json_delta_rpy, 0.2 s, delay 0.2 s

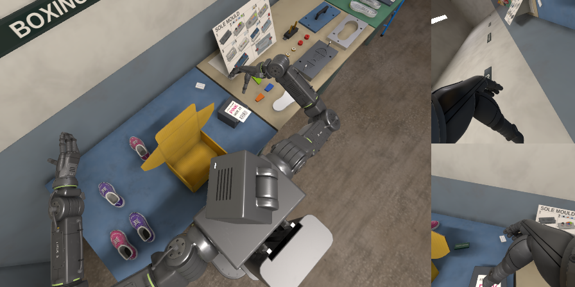R 453 -378 255, 11 52 -85, 99 -12 5, 81, tips 13 -10 103, 18 89 104, 3 90 105, -11 90 102, -24 88 86. L 591 307 388, 99 11 -11, -14 95 -29, 81, tips 13 10 103, 18 -89 104, 3 -90 105, -11 -90 102, -24 -88 86. Base. Camera 48 130 1084, 29 -27 -92, -68 -74 1

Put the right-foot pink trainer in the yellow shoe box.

{"left": {"position": {"x": 11.5, "y": -29.6, "z": -45.1}, "rotation": {"roll": -2.0, "pitch": 13.2, "yaw": -2.6}}}
